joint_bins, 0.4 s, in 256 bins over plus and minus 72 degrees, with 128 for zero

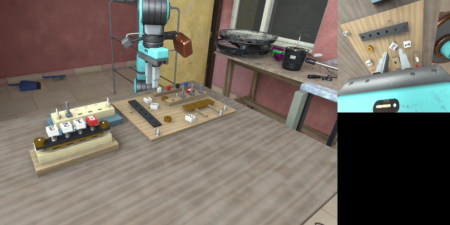R joints 43 0 105 0 75 -118, 492 -407 107, -1 -1 -100, -97 26 0, 28. Camera 1017 -971 402, -55 69 -47, 77 64 5

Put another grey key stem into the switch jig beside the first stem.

112 124 138 128 122 144 66
